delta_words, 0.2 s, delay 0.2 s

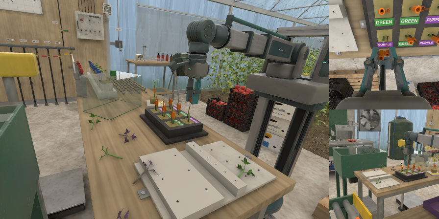R 115 175 602, 1 100 1, -46 -1 89, 22. Camera 1174, 2 35 94, 100 -7 0

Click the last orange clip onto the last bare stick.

R down 6 close 4
